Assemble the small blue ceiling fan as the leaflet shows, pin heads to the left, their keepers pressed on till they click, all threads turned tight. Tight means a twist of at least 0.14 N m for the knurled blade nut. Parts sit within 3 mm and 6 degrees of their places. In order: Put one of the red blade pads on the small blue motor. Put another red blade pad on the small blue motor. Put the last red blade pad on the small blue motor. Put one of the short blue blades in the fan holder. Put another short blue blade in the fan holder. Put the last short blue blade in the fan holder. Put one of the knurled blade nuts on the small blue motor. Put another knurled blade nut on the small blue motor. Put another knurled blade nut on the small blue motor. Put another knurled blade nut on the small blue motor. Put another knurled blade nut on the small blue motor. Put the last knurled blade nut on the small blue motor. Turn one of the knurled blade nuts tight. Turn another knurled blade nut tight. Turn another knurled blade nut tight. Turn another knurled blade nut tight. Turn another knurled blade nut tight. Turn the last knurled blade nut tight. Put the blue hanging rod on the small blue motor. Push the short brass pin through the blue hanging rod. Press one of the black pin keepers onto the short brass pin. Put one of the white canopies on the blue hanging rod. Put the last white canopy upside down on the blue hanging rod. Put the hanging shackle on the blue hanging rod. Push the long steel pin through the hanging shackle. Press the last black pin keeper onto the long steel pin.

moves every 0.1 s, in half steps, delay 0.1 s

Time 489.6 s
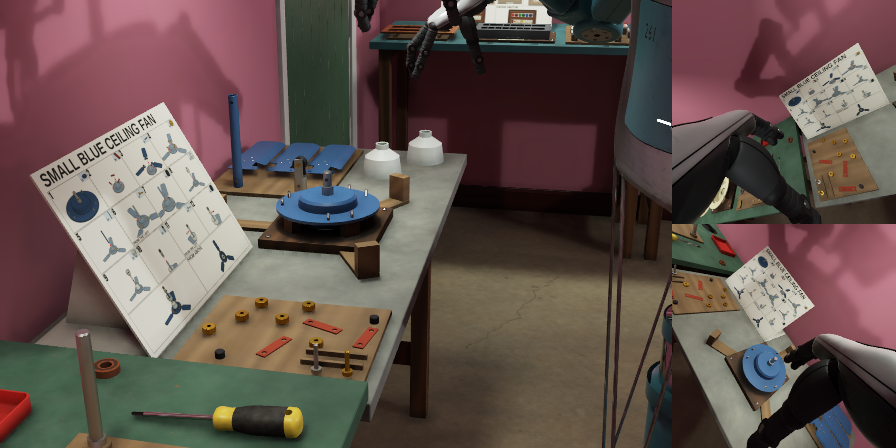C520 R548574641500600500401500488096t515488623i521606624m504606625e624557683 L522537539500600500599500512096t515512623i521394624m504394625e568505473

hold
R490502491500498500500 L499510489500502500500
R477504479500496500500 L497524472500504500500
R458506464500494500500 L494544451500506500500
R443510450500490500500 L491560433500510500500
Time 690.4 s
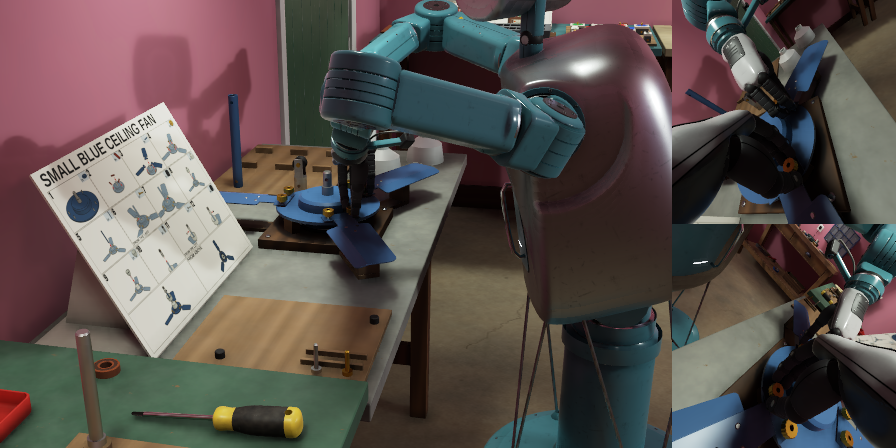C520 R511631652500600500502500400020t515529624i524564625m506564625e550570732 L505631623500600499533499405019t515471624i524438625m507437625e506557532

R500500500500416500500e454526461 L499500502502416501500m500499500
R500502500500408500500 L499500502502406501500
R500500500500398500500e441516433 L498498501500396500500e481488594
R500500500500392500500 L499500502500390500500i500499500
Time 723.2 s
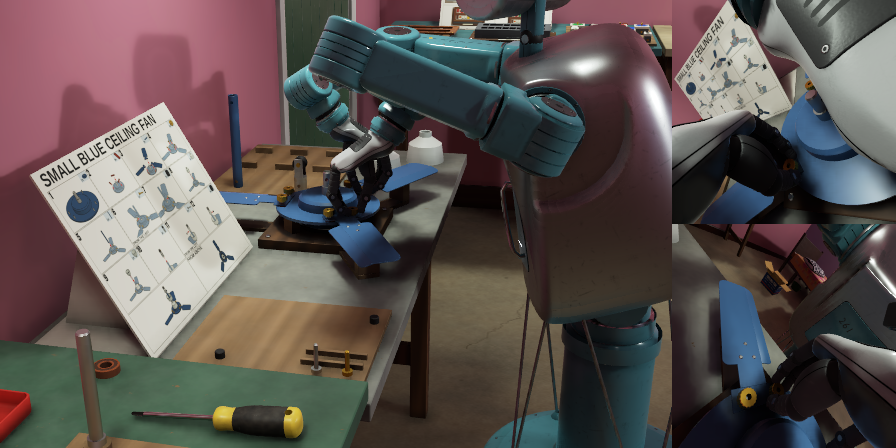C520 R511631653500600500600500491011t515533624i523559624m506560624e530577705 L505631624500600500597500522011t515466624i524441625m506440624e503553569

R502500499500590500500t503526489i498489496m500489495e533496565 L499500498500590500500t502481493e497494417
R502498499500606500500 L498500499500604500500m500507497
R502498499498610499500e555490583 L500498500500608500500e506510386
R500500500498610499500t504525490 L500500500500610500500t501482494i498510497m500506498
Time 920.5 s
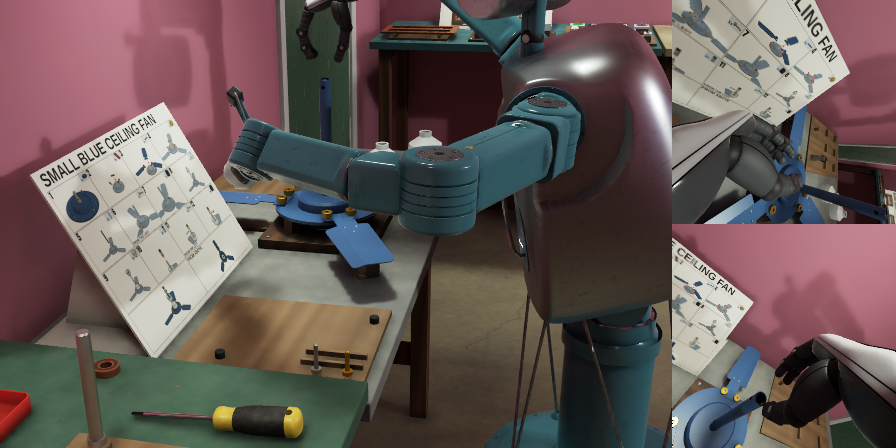C520 R493566642495600502409494541036t515521625i524572625m507572625e545535697 L466595590540500592565429472024t515473624i524434626m506434625e524580501

L443482458501510502500e460506535
L461488469500508500500e467512531
L476494481500504500500e480510520
L489498493500502500500
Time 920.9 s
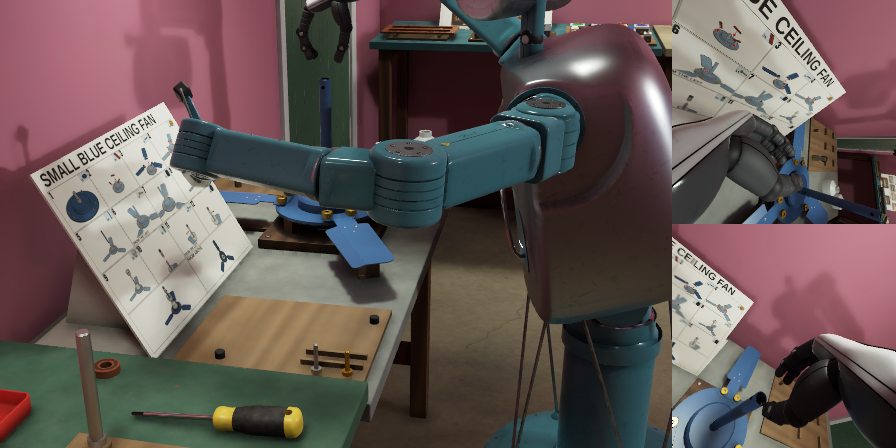C520 R493566642495600502409494541036t515521625i524572625m507572625e545535697 L455592582547500588562429467024t515473624i524434626m506434625e517582507

hold
hold
hold
hold
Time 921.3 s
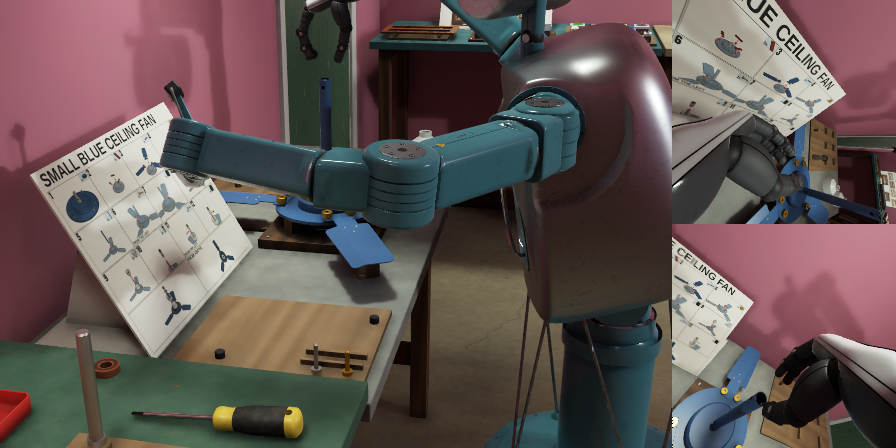C520 R493566642495600502409494541036t515521625i524572625m507572625e545534697 L455592581547500588562429467024t515473624i524434626m506434625e517582508

hold
L500498500
hold
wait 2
B499503504
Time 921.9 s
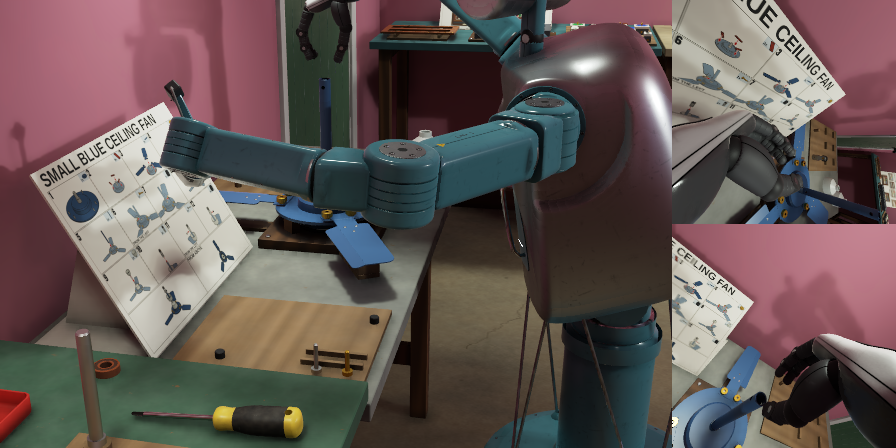C520 R493566642495600502409494541036t515521625i524572625m507572625e545534697 L455591581547500588562429467024t515473624i524434626m506434625e517582507

B496512515
B491525530
B486538544
B483547555
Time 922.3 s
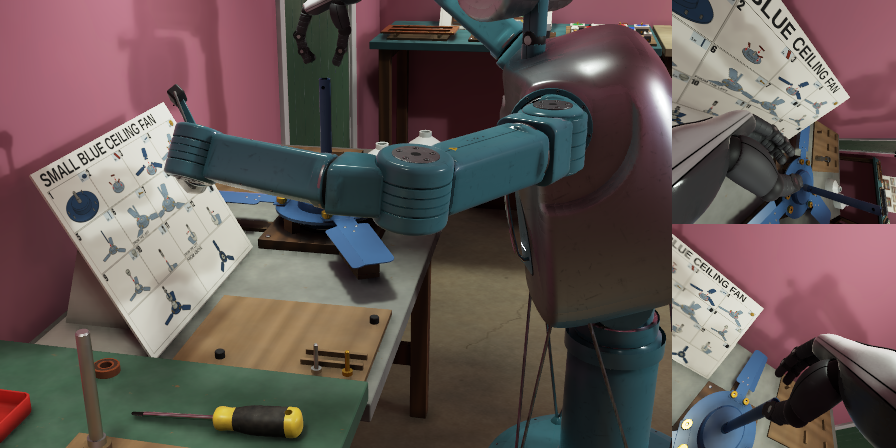C520 R492566626495600501407495535036t515521625i524572625m507572625e539534680 L458591563541500591564429471024t515473624i524434626m506434625e527582488

B480553562
B479555565
R502498499500500500500 B479554564
B481549559
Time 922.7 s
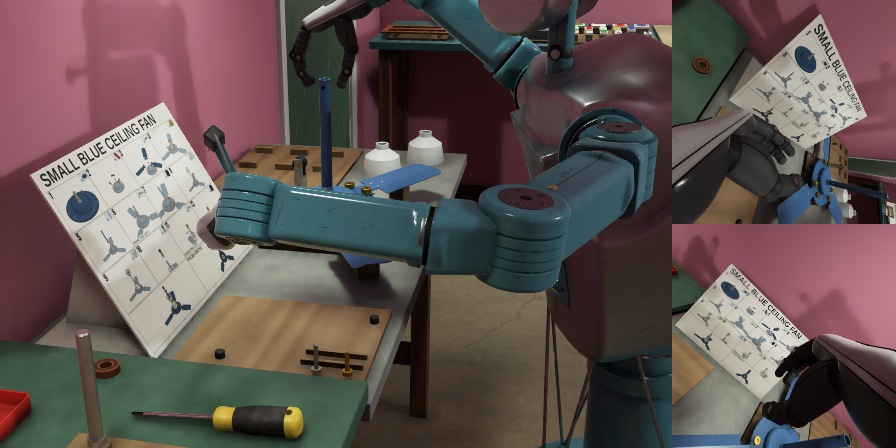C520 R496566575494600500402494517036t515521625i524572625m507572625e531534637 L474592507523500597569429484024t515473624i524434626m506434625e557582447

B484542550
B489532538
B493519524
B497507509
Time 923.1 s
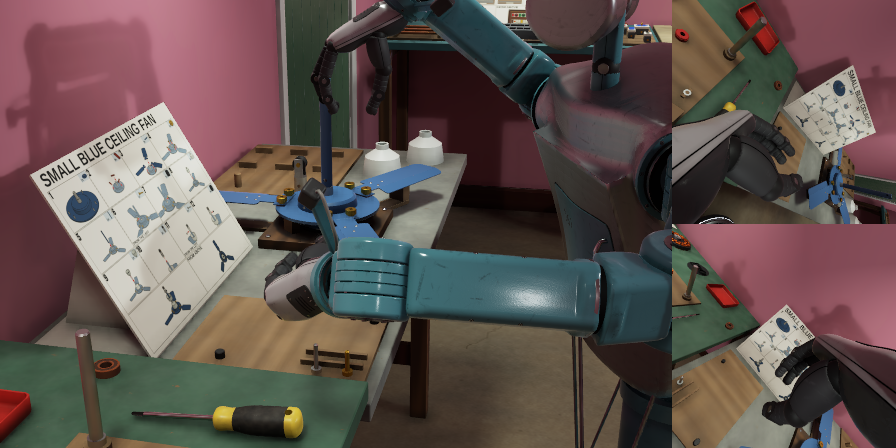C520 R505566540494600500400494503036t515521625i524572625m507572625e531534610 L493591469509500600570429493024t515473624i524434626m506434625e580582425

hold
hold
hold
hold
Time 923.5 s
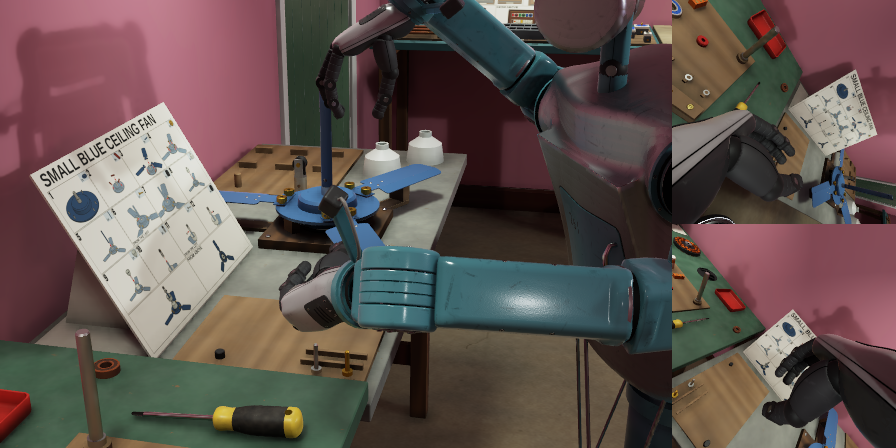C520 R505566539495600499400495502036t515521625i524572625m507572625e531534611 L494591469509500600570429494024t515473624i524434626m506434625e580582425

hold
hold
Rt500499500i500502501m500499500
Rt500491501i499511502m499490494
Rt500479501i496520501m498475476
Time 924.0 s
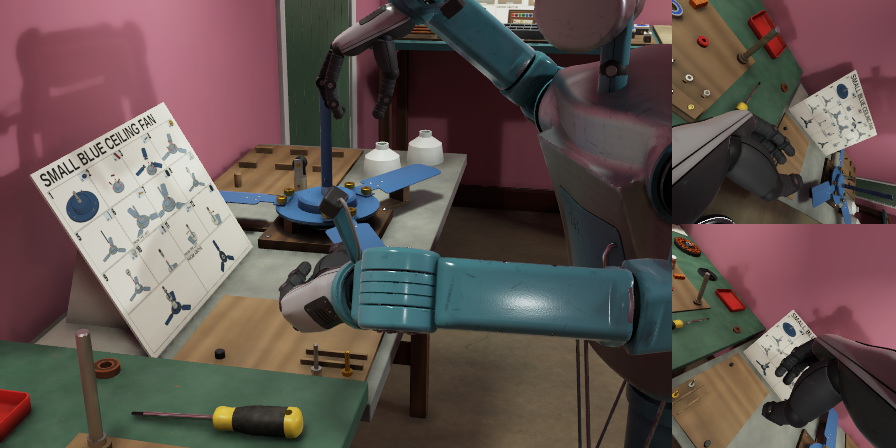C520 R506566539494600499400495502041t515516625i523580627m506565621e531534610 L494591468509500600570429494024t515473624i524434626m506434625e580582425

Rt500472499i494527498m499474463
Rt500476497i493518497m498486464
Ri495512497m501495478
Ri497505498m501498490
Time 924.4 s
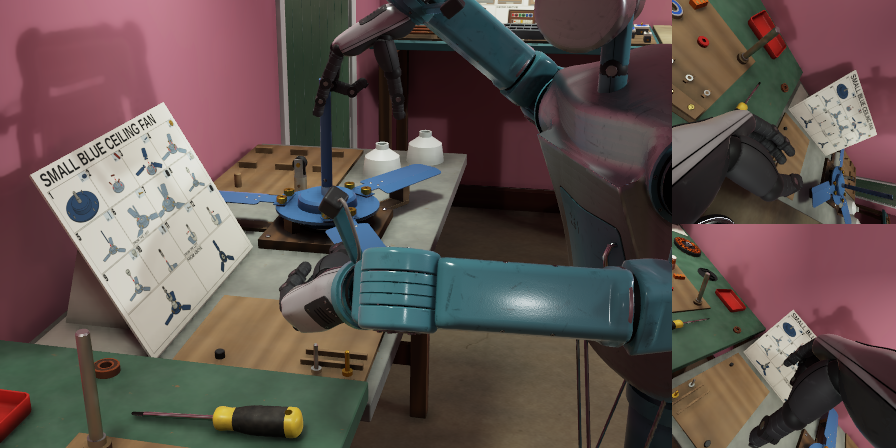C520 R506566539494600499400494502070t515489623i516604624m505544580e531534610 L494591468509500600570429494024t515473624i524434626m506434625e580582425

Rm501499494
Rm501500495
hold
hold
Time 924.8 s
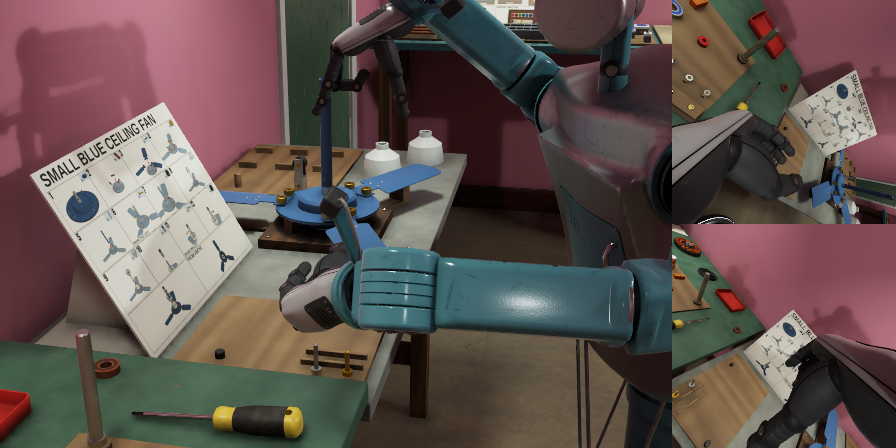C520 R506566539494600499400494502069t515488623i515602625m506543574e531534610 L494591468509500600570429494024t515473624i524434626m506434625e580582425

hold
R500482500t500507501i500499500
R499472496500498500500t500513501i500493500
R498504483500492500500t500514500i500490500
R494552469501486498500t500513494i500492498
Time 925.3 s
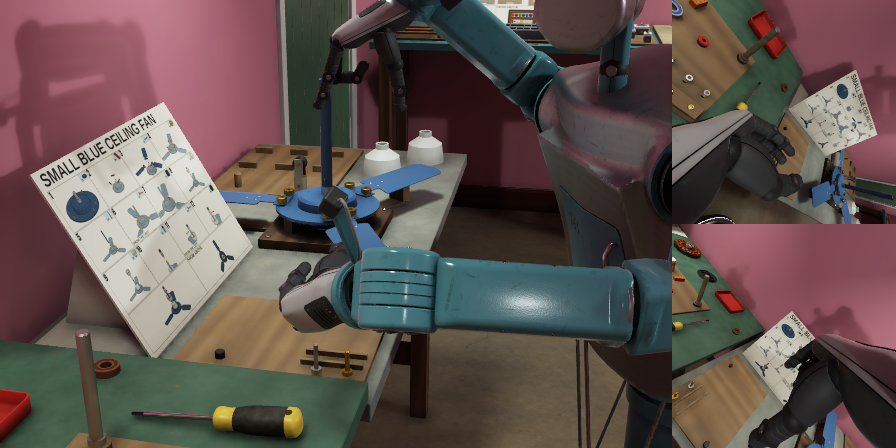C520 R506562538495600499400495501056t515498624i515595626m507543574e531534609 L494591468509500600570429494024t515473624i524434626m506434625e580582425

R491584463501482498500t500513487i500491490
R490596458501478498500t500511484i500488482e470544490
R492600459501478498500t501509488i501490485e473544486
R492602459501480498500t501511494i501491492e474546481
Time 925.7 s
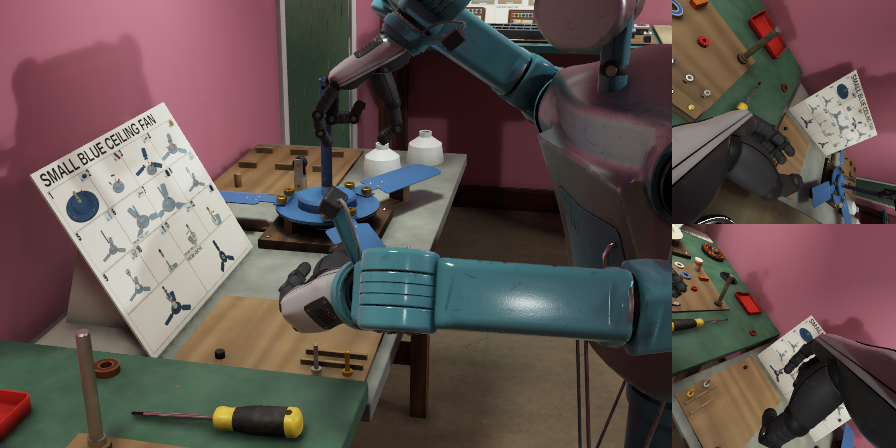C520 R504580530496600499401496487032t516514610i516579612m507543574e525543606 L494591468509500600570429494024t515473624i524434626m506434625e580582425

R491602456499480498500t501510498i501490498
R491602456499478498500t501511500i501489500
R492602459501478498500t499499499i500499499
R492602459501478498500t500503498i501496498m500500498e482556473
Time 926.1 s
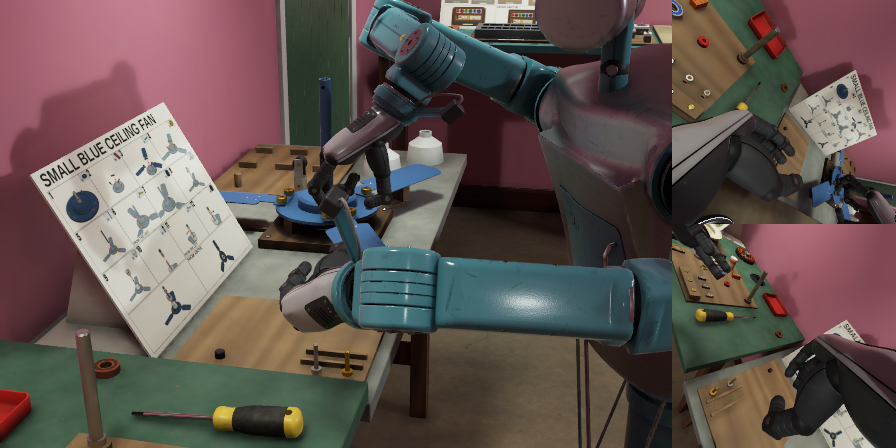C520 R502602521498600499404498471014t517526607i517568608m507543574e520555601 L494591468509500600570429494024t515473624i524434626m506434625e580582425

R491600456501478498500t500497500i500497500m500501500e486554474
R491600456501480498500t501501501e489558470
R492594461498482499500t501503501e493554473
R492584467498482499500i500499500
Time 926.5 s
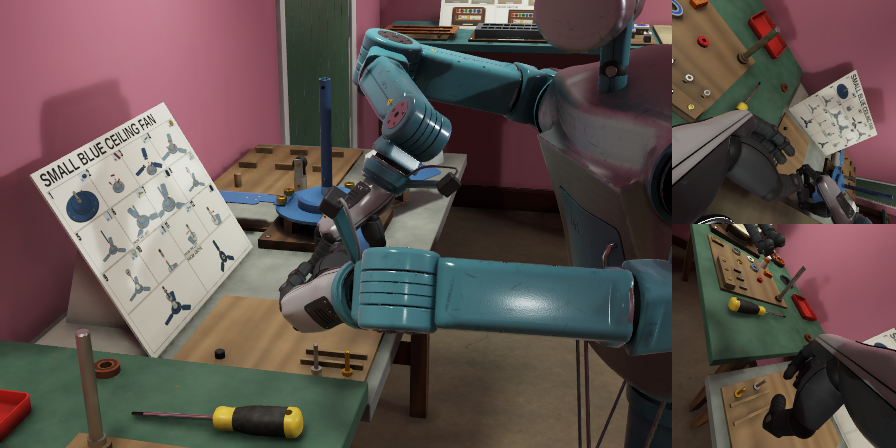C520 R501624511500600500410500457014t517525607i517565608m507544574e518567594 L494591468509500600570429494024t515473624i524434626m506434625e580582425

R494564478500488500500t500503498i501496498m500500499
R497544489500494500500t500507497i501491497m500500497
R499522496t500499500i500499500m500499500
Rt500499501i499504501m500500502
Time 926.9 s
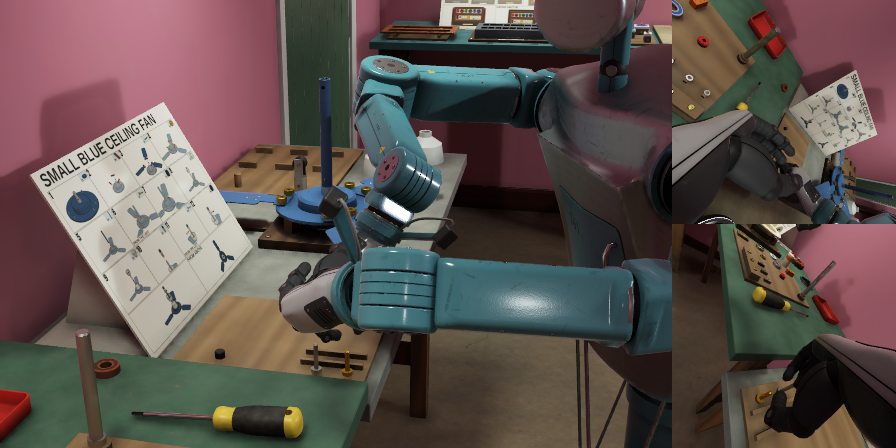C520 R500636507500600500413500450005t518532605i518559606m507544572e517573592 L494591468509500600570429494024t515473624i524434626m506434625e580582425

Ri499505502
hold
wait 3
R498498501
hold
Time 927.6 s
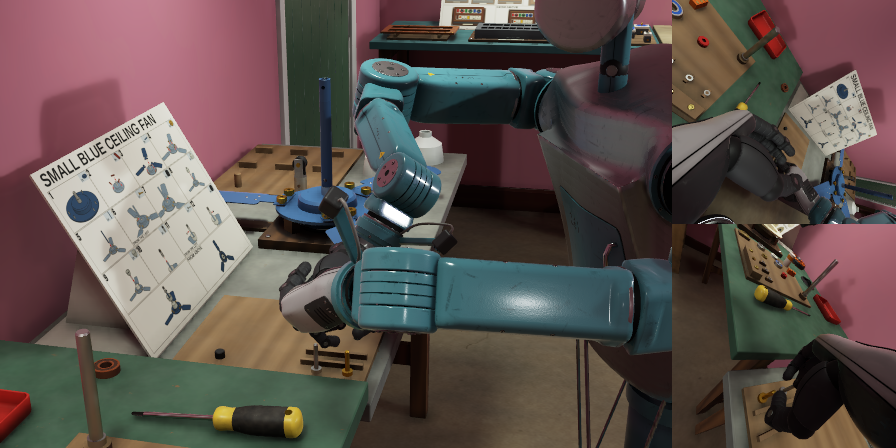C520 R500637507500600500413500450010t517529606i518564608m507544575e517573592 L494591468509500600570429494024t515473624i524434626m506434625e580582425

hold
hold
R502516501
R502532501
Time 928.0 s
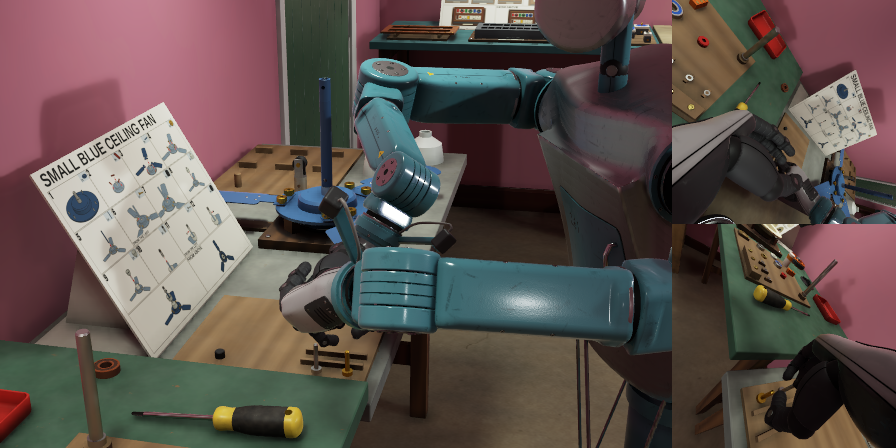C520 R500638507500600500413500450010t517529606i518564608m507544575e517574592 L494591468509500600570429494024t515473624i524434626m506434625e580582425

R501536498
R501528498
R500516500
hold
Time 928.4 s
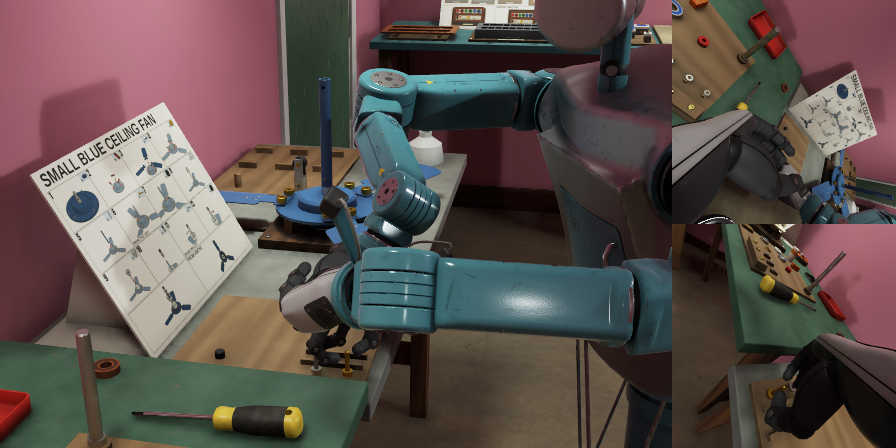C520 R500643507500600500413500450010t517529606i518564608m507544575e517578591 L494591468509500600570429494024t515473624i524434626m506434625e580582425

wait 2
Rt500505500i501495500
hold
Ri500495500
Ri500495500
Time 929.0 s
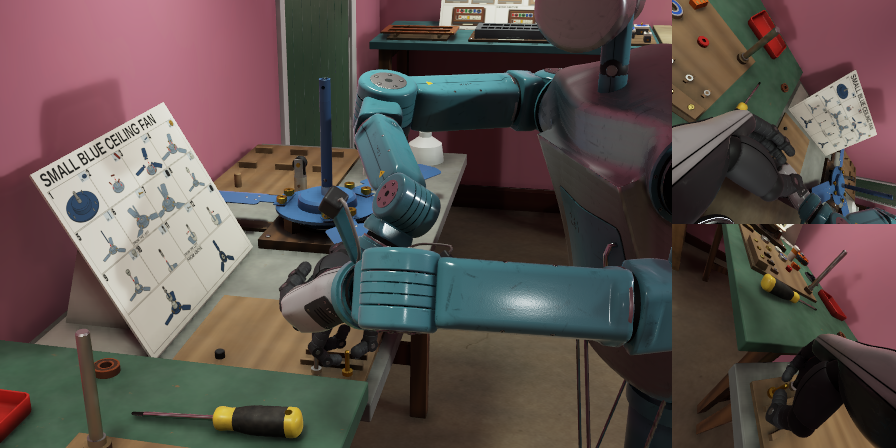C520 R500644507500600500413500450004t517533606i518560608m507544575e517578591 L494591468509500600570429494024t515473624i524434626m506434625e580582425

Rt500501500i500495500
Rt500502500i501495500
Rt500503500i501495499
Rt500503500
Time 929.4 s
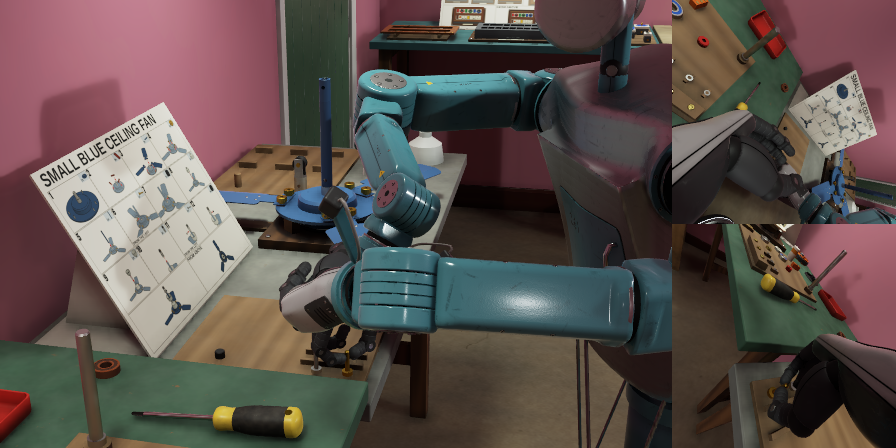C520 R500644507500600500413500450000t517535606i519555608m507544575e517578591 L494591468509500600570429494024t515473624i524434626m506434625e580582425

Rt500500499i500499499m500500499
Rt500502498i500497498m500500497
Rt501503498
Rt501504498i501496498m500500497
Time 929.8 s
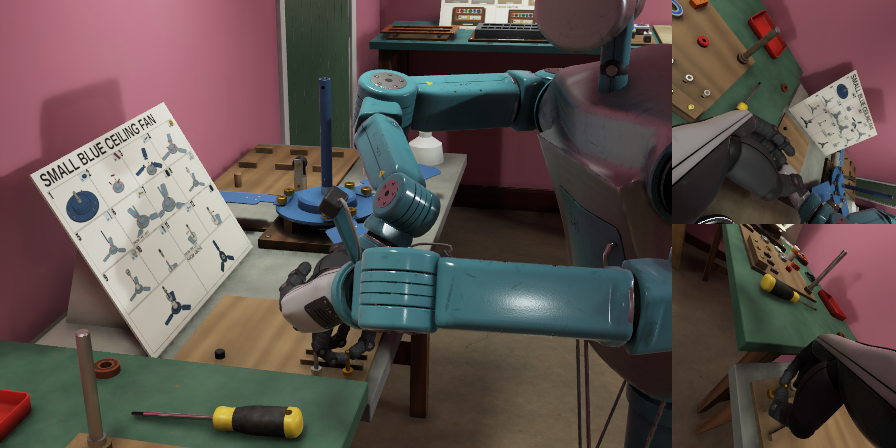C520 R500644507500600500413500450000t517536606i519553608m507544572e517578591 L494591468509500600570429494024t515473624i524434626m506434625e580582425

R500498500m500500497
R500496500m500500497
R500492500m500500497
R500486500m500500497
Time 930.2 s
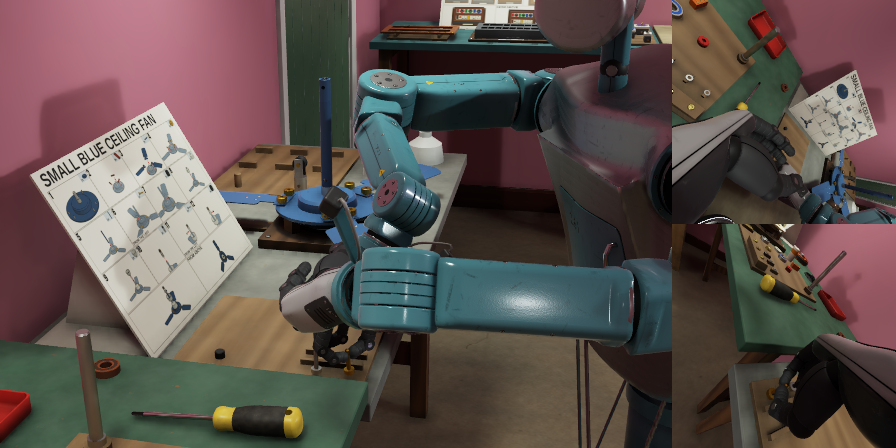C520 R500643507500600500413500450000t518536606i519553608m507544569e517577591 L494591468509500600570429494024t515473624i524434626m506434625e580582425

R500480500
R500472500m500500497e502478501
R500468500
R500472500m500500497
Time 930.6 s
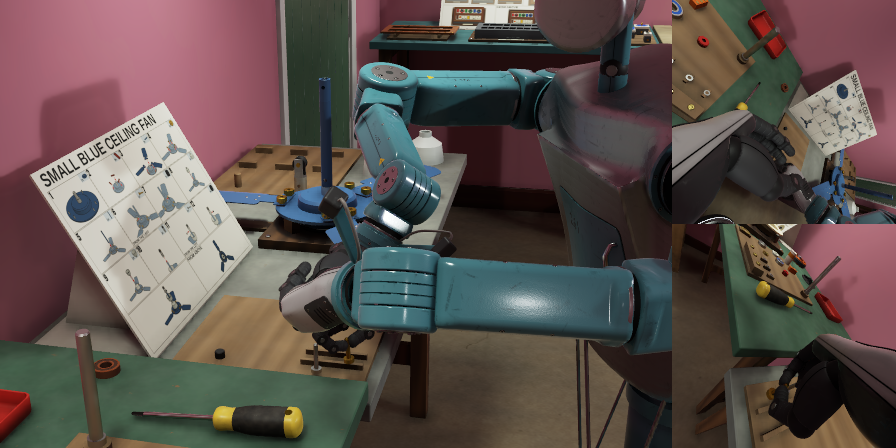C520 R500637507500600500413500450000t518536606i519553608m507544565e517574592 L494591468509500600570429494024t515473624i524434626m506434625e580582425

R500480500
hold
hold
R500500500
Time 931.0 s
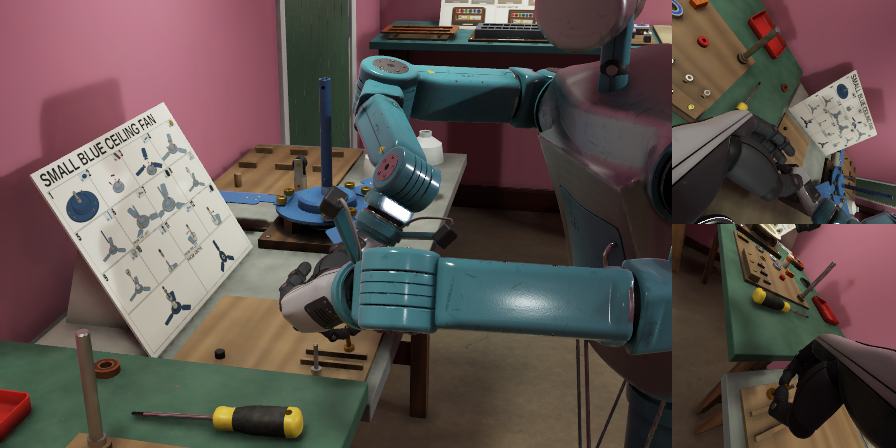C520 R500635507500600500413500450000t518536606i519553608m507544563e517572592 L494591468509500600570429494024t515473624i524434626m506434625e580582425

hold
R497492503496502499500 L498500506t500501500i500499500m500499500
R496480507488504499500 L495502519501500502500
R492468516474508497500 L494506531500500506500
R482464528458512493500 L492508539500500506500
R478460538446516492500e486524606 L488508546500500506500e493518504
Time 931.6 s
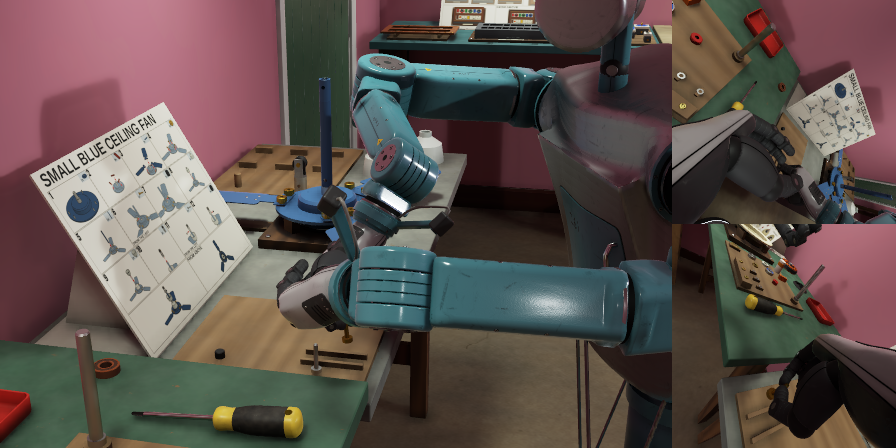C520 R498630509501599486411495454000t518536606i519553608m507544563e515573603 L493592473509500600572431494026t515474624i524433626m506433625e580583425

R477458541439518490500e493536612 L486508552500500508500
R477458539437518489500e502552610 L485508556501500511500
R477460539436518491500e511566600 L484510560501500511500
R477460539436518491500e520576590 L485510564501500511500
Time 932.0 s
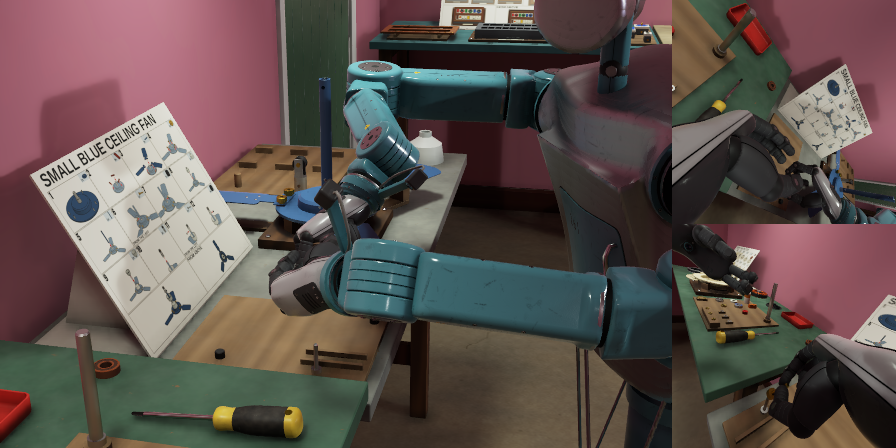C520 R493620516504583444405485471000t518536605i519553608m507544563e515583626 L490594484509500600577436493026t515474624i524433626m506433625e577586426

R477462539436520491500e527584578 L485512564501500511500
R478462538434520491500e533590563 L485510562502500509500
R478464536434518491500e539594548 L485512562502500509500
R479464534434518491500e543600532 L484510560501498511500
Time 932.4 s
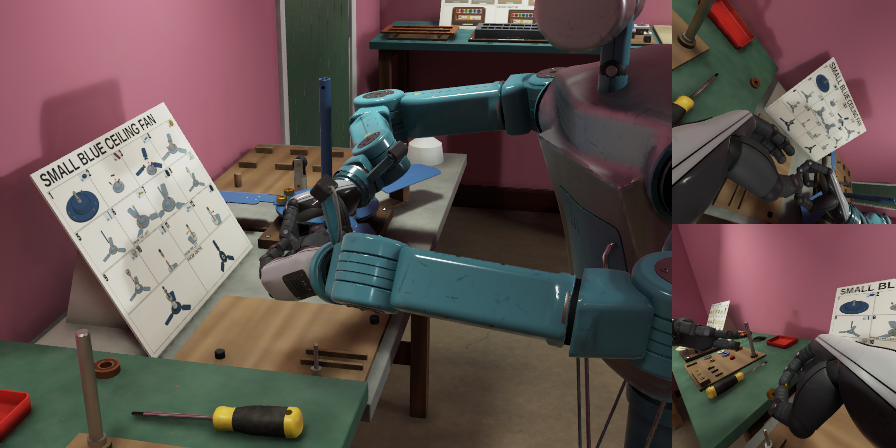C520 R488610523498548413402483493000t518536605i519553608m507544563e521601640 L486596498509500600581442492026t515474624i524433626m506433625e572588429

R479464534434520491500 L485508556499498510500
R479468523442518491500 L489508549500500508500
R481474507452514493500e541594470 L491508541500500506500
R486484490468510496500e531576454 L491506533501500504500
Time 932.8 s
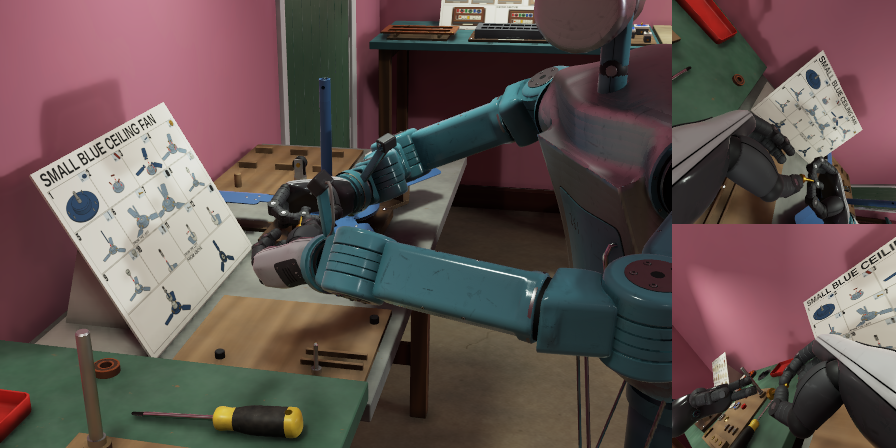C520 R484601529488508401401491511000t518536605i519553608m507544563e530621640 L484598509509500600585448492026t515474624i524433626m506433625e567590432

R492494477484506498500e512542456 L493504527501500504500
R497498474 L495502517
R498500485
L499500502
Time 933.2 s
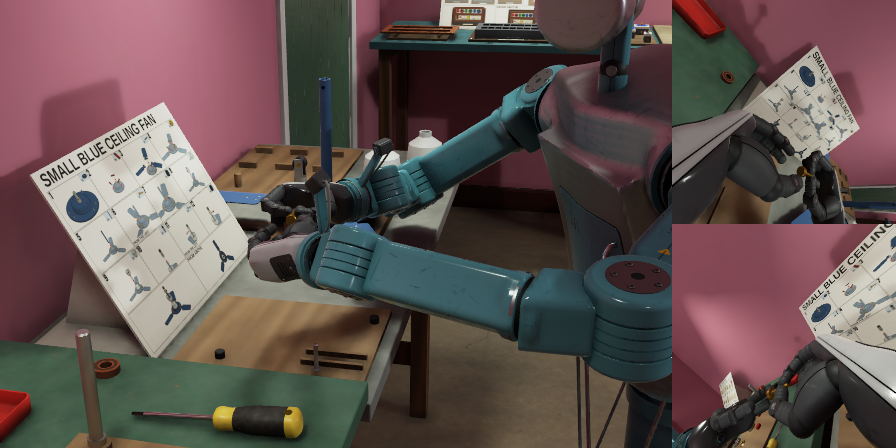C520 R482599524485497401401494515000t518536605i519553608m507544563e531627633 L482599514509500600586450492026t515474624i524433626m506433625e565591434

hold
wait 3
L499500502
hold
hold
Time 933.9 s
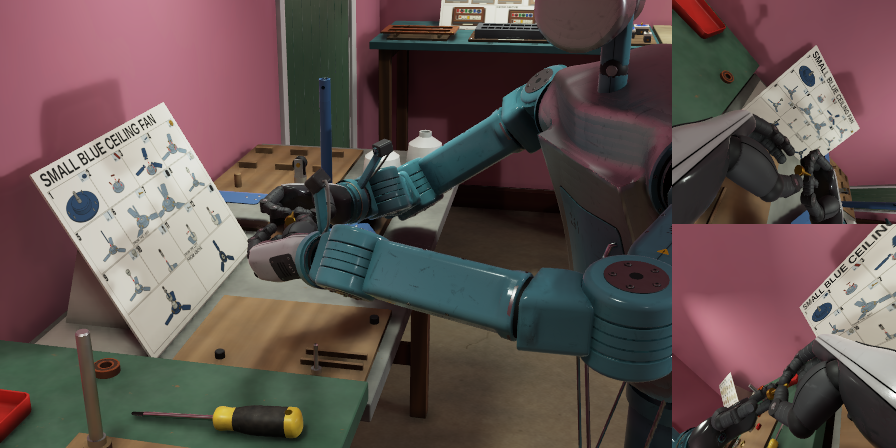C520 R482599524485497401401494515000t518536605i519553608m507544563e531627633 L482599515509500600586450492026t515474624i524433626m506433625e565591434

hold
L503500513498498501500
L504500524496496501500
L503500526
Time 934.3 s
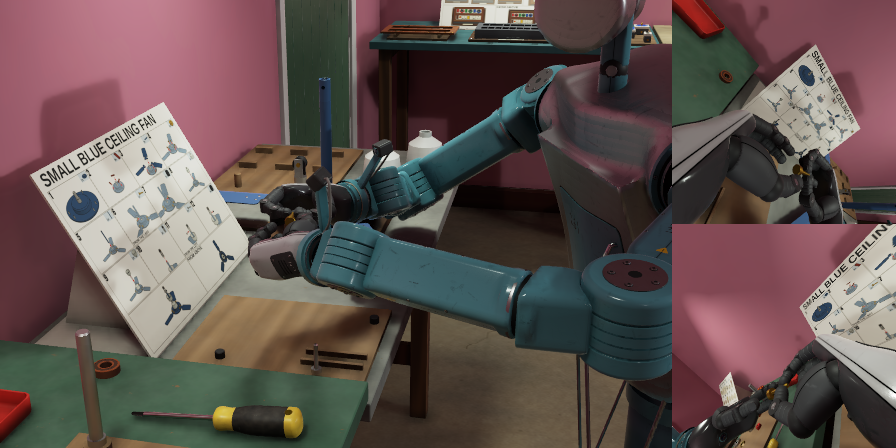C520 R482599524485497401401494515000t518536605i519553608m507544563e531627633 L482599517508502600587450494026t515474624i524433626m506433625e565590434

L503500519498498499500
L501500511
hold
hold
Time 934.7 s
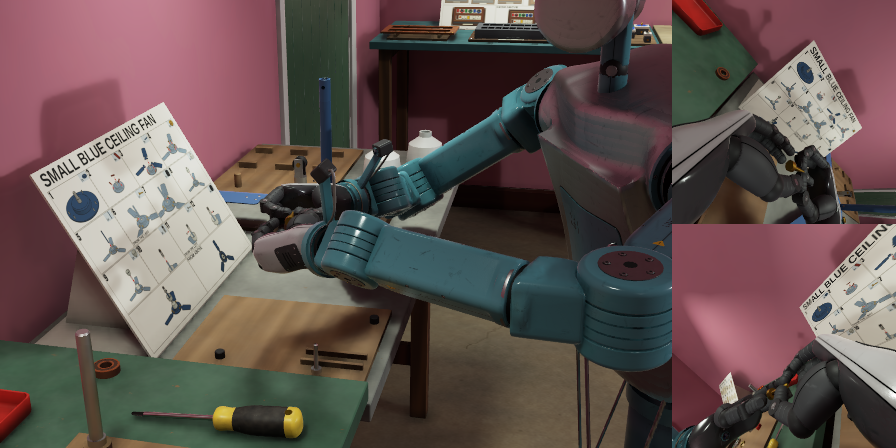C520 R482599524485497401401494515000t518536605i519553608m507544563e531627633 L483599520507503600586450496026t515474624i524433626m506433625e564588435

hold
Lt501496500i500506500m500505500
hold
Lt500496500i500506500m500505500
Lt500496500i499506500m500505500
Li500506500m500505500
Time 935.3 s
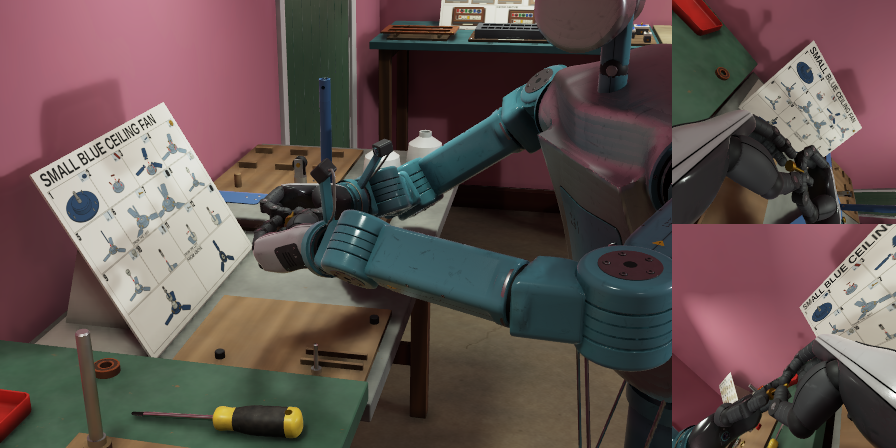C520 R482599524485497401401494515000t518536605i519553608m507544563e531627633 L483599520507503600586450496016t515470624i524439626m506438625e564588435

Lt500497500i500506500m500505500
Lt500496500i500507499m500505500
Lt500501500i499501499m500505500
Lm500505500
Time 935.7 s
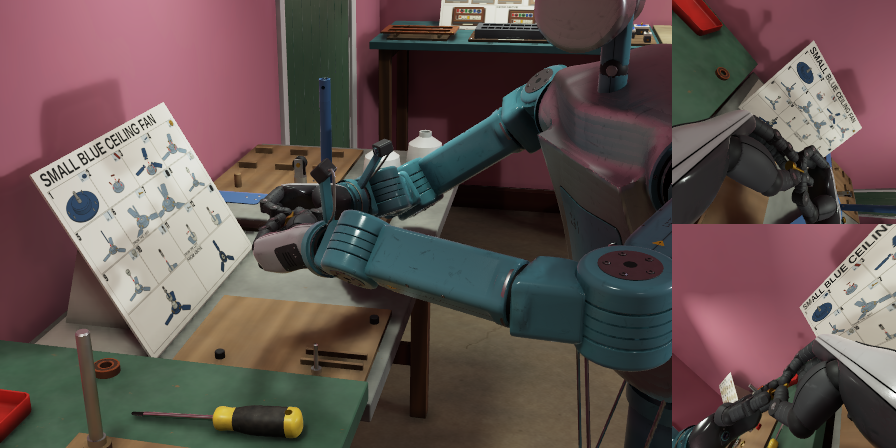C520 R482599524485497401401494515000t518536605i519553608m507544563e531627633 L483599520507503600586450496008t515467625i525445626m506444626e564588434

Lt500495499i499504499m500501499
Lt501489498i499507499m500502498
Lt501488497i499507498
Li498507498m499504498
